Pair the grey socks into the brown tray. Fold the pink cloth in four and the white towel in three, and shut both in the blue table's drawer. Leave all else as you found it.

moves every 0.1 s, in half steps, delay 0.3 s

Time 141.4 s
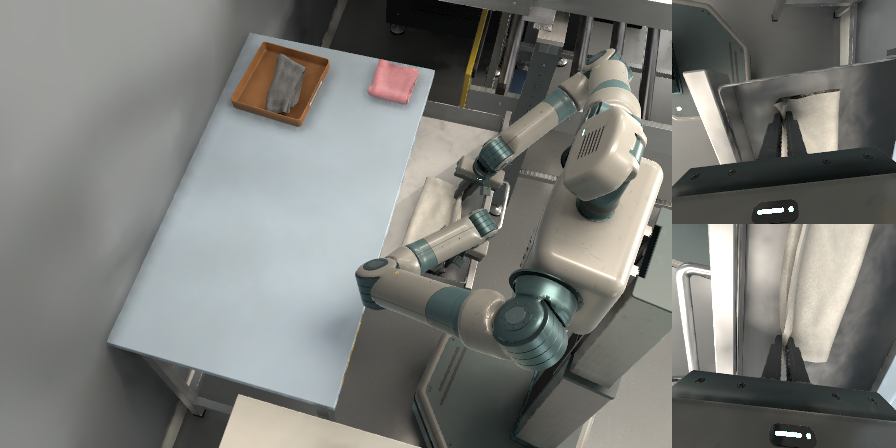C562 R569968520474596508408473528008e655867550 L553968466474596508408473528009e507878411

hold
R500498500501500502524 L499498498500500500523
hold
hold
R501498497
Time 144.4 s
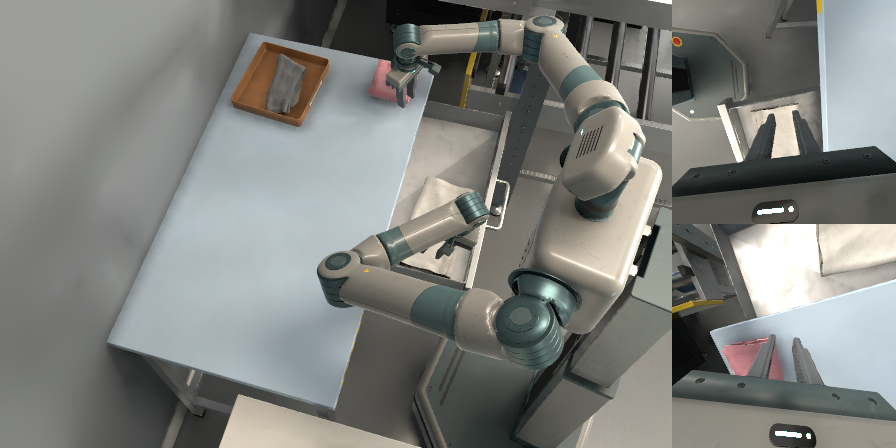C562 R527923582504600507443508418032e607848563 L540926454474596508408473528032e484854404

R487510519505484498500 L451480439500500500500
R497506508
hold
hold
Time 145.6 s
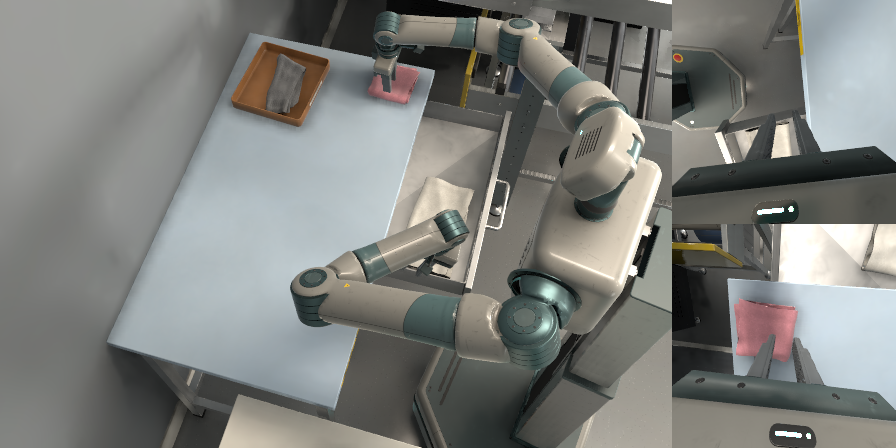C562 R519925593505599512465513407032e597848561 L527920440474596508408472528032e474845390

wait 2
R498522496500500500518
R497548497e479516487
R495566498500502500500
R495568498
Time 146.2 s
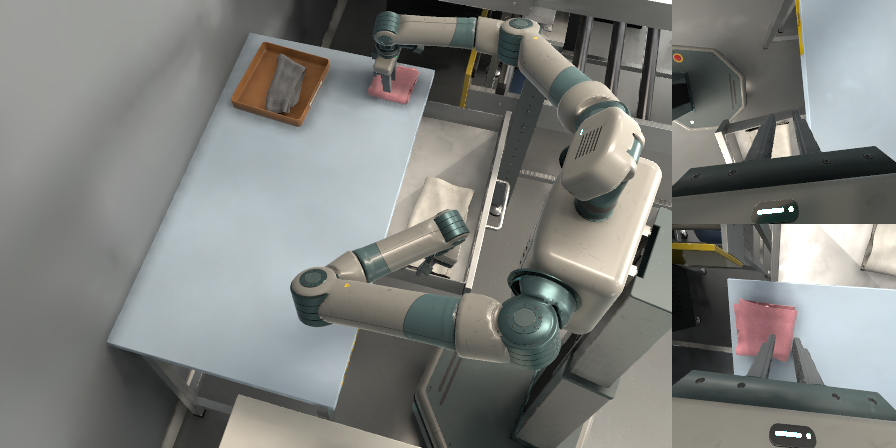C562 R519925593505599512465513407032e597848561 L527920440474596508408472528032e474845390

R497560497
R499550498
R501532497
R501516497
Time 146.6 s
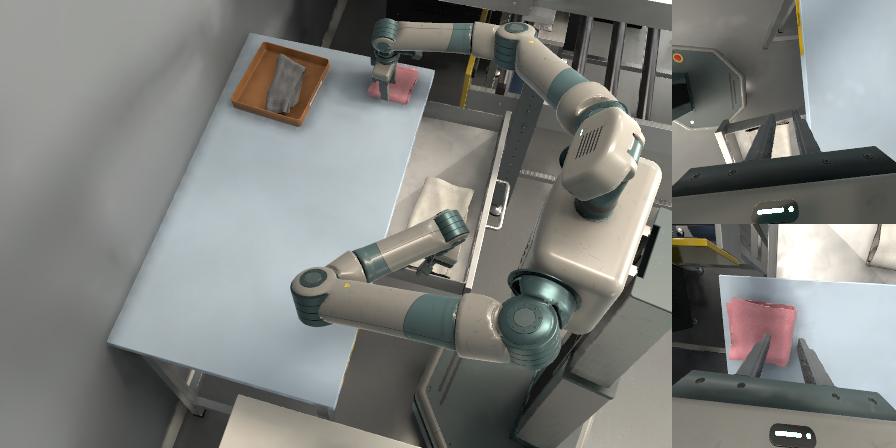C562 R518934593505599511464512407050e594851559 L527920440474596508408472528032e474845390

hold
hold
R501502497500500500460
R501502497500500500460
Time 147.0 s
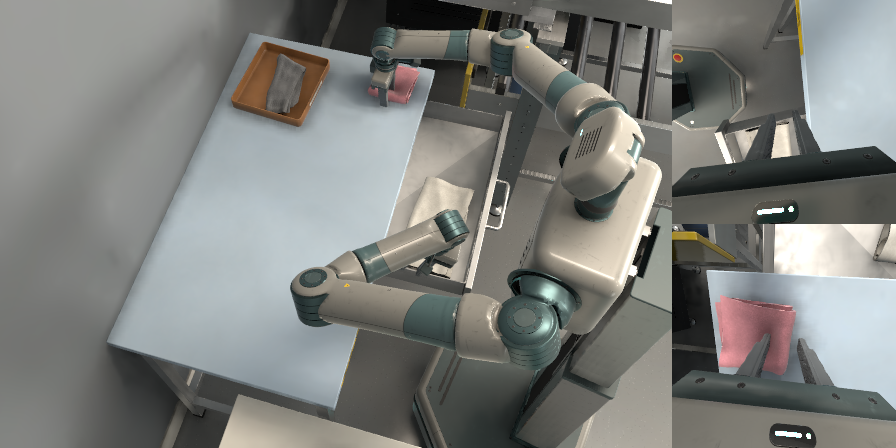C562 R518939593505599512464513407050e593853558 L527920440473596508408472528032e474845390

R500502496498500501464
R502504495
hold
hold
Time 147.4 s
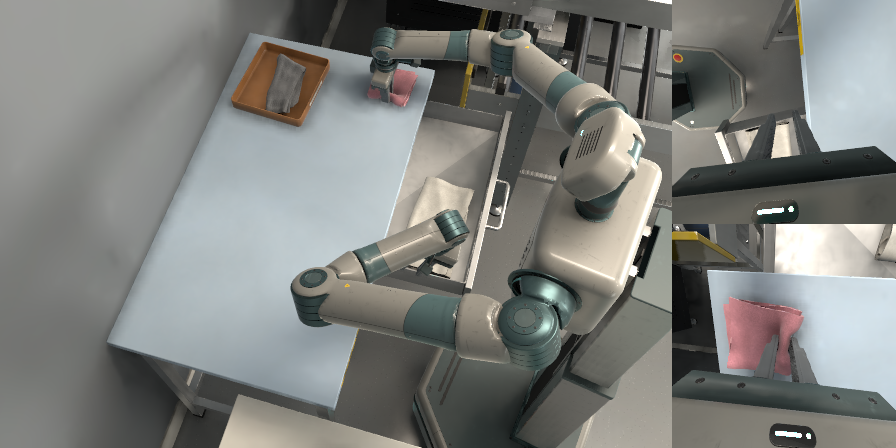C562 R518939594505599512464513408011e593853558 L527920440474596508408472528032e474845390

R506480495498498501500
R511454495495496502500
R517418494493494503500
R522388495488494503500
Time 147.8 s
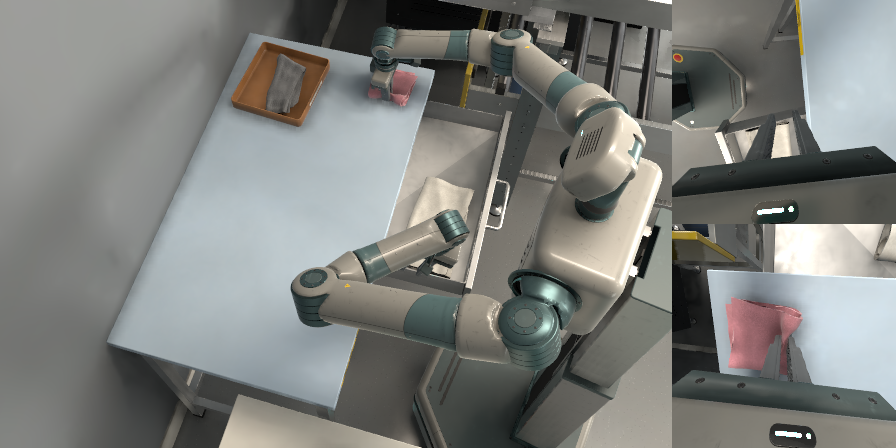C562 R517939594504599512464513408011e593853558 L527920440474596508408472528032e474845390

R528368494488492503500
R533362492488492503500
R553370487488492503500e560442532
R575384482488492503500
